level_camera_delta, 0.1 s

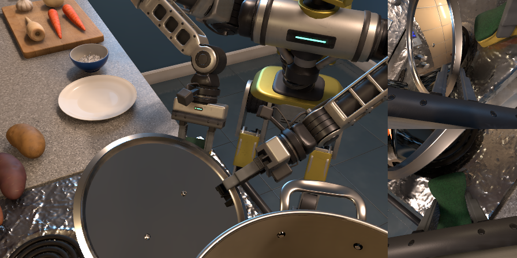R 17 615 631, -14 86 -49, -96 0 28, 46. L 90 590 528, -83 44 -34, 20 81 56, 18. Camera 638, 2 65 76, 100 -3 0

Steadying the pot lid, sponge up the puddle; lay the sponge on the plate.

R479497510501500500498 L500502500500500499495
